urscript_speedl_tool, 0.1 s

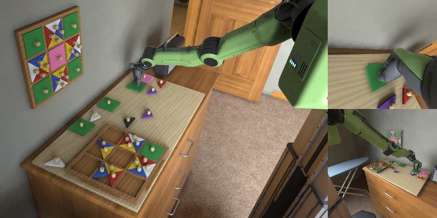R -46 765 1179, 1 100 0, -38 0 92, 3, tips 15 33 125, 16 59 127, 7 44 74, -10 40 66. Base. Camera 802, 7 61 79, 99 -11 0

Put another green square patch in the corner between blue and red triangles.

speedl(in_tool([0.000, 0.000, -0.004, 0.00, 0.00, 0.00]), a=5)
rq_move(255)
set_thumb([0.000, 0.000, 0.000])
set_index([0.000, 0.000, 0.000])
set_middle([0.000, -0.010, -0.011])
set_ring([0.000, 0.000, -0.011])
set_base([0.000, 0.000, 0.00])
